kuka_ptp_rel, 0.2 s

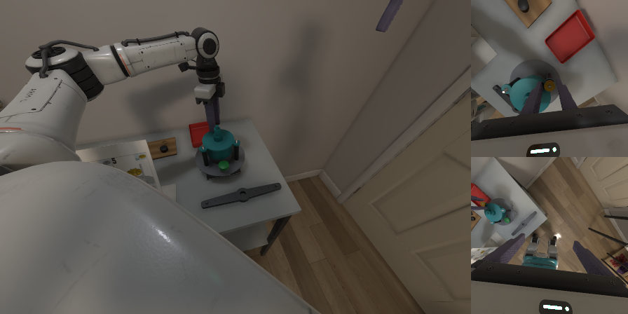R joints 147 -3 -124 45 153 -110 42, 439 -31 1335, 0 0 -100, 0 -100 0, 128. L joints 97 62 -93 87 93 -93 136, 495 394 998, 0 0 -100, 94 35 0, 37. Torso joints 395. Base. Head 35 48. Camera 135 45 1363, 55 38 -74, 57 -82 0

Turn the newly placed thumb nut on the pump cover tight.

R: PTP_REL {A1 0.10, A2 0.32, A3 -0.01, A4 0.94, A5 0.02, A6 0.59, A7 0.23}
L: PTP_REL {A1 0.33, A2 -0.02, A3 -0.91, A4 0.02, A5 0.16, A6 0.52, A7 13.19}
L: GRIP(13.9)
SET_torso({t1 2.4})
